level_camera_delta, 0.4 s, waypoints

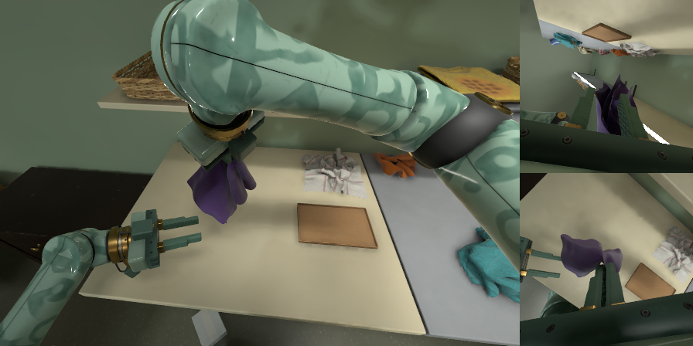R -56 237 276, -9 88 46, 70 -27 66, 2. L -147 414 227, 92 20 34, -35 0 94, 34. Base. Head 6 46. Camera 1406, 0 72 70, 100 0 0

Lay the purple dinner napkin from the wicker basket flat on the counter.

R498500499500529500498 L509499494500479500497 B500500500
